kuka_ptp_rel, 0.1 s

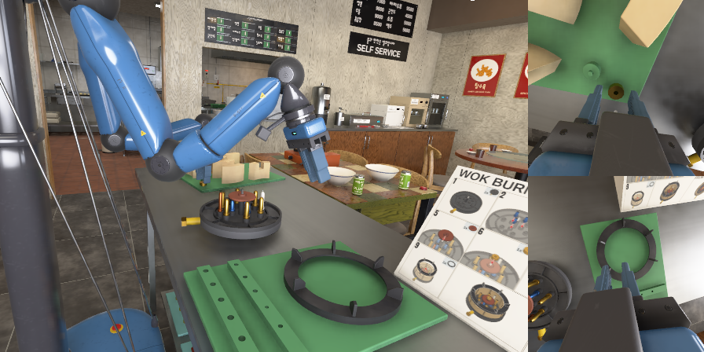R joints 32 20 115 0 -111 -32, 505 -478 1054, 34 -21 -91, -4 -98 21, 22. L joints -7 1 107 0 -108 20, 436 174 864, 0 0 -100, 23 -97 0, 48. Torso joints 722. Base. Camera 92 -998 1226, 45 85 -27, 89 -45 7

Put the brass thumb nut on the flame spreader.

R: GRIP(22.3)
L: PTP_REL {A1 0.02, A2 -0.08, A3 -0.83, A4 0.02, A5 0.84, A6 0.24}
